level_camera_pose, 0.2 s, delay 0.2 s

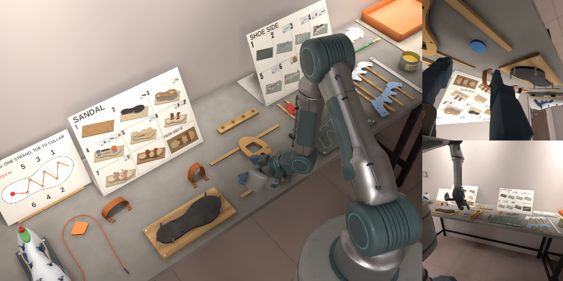R 110 1276 970, -68 69 24, -40 -8 -91, 73. Base. Camera 1354, 0 75 66, 100 0 0
R527819493432569524460492409073 B500500500

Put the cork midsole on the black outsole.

R540819504438563547435494424073
